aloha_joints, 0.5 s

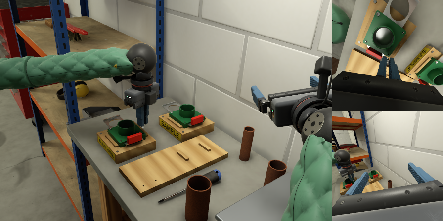R joints 28 30 -11 107 77 -46 140, 874 -221 347, 68 73 -7, 73 -65 20, 110. L joints 54 36 -58 95 -118 100 149, 815 187 105, -1 0 -100, 98 18 0, 8. Torso joints 708. Base. Camera 307 -479 599, 59 65 -48, 74 -67 2
[0.950, 0.625, -1.013, 1.655, -2.060, 1.752, 2.593, 0.07, 0.489, 0.526, -0.187, 1.871, 1.338, -0.808, 2.436, 1.00, 0.708, 0.000, 0.000, 0.000]

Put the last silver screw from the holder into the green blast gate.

[0.913, 0.616, -0.991, 1.642, -2.101, 1.739, 2.792, 0.05, 0.489, 0.526, -0.187, 1.871, 1.338, -0.808, 2.436, 1.00, 0.708, 0.000, 0.000, 0.000]
